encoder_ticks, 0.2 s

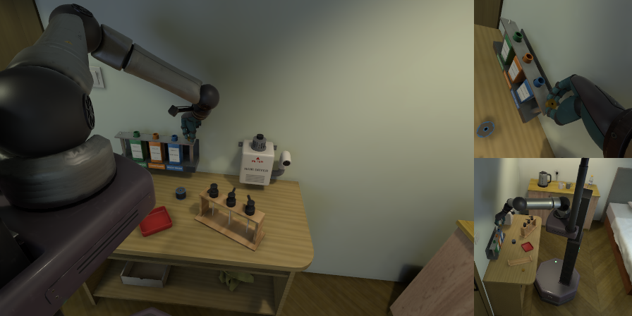R joints -40 81 -60 93 -56 -73 60, 596 100 205, 6 2 -100, 60 80 5, 15, tips 15 32 124, 24 61 125, 5 64 125, -11 43 56, -22 41 51. Torso joints 790. Base. Camera -127 -327 676, 79 25 -55, 35 -93 8
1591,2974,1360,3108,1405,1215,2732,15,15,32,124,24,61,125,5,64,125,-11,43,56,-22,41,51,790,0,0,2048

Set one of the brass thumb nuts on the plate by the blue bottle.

1558,2971,1368,3146,1455,1288,2797,1,17,61,111,22,49,120,5,47,117,-11,43,56,-21,41,51,791,0,0,2048
